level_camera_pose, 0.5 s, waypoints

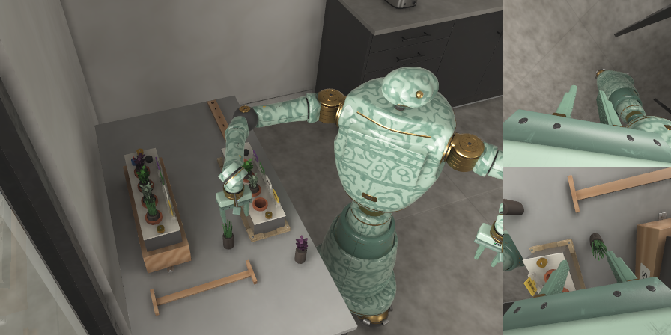R -55 1257 971, 1 100 1, -93 1 -36, 70. L 713 1196 759, 1 100 0, -84 0 54, 38. Base. Camera 1438, 0 72 69, 100 0 0
R486814493501600501407501464070 L678799440501600500416500554038 B500500500

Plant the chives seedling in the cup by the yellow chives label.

R478823494500600501406500467070
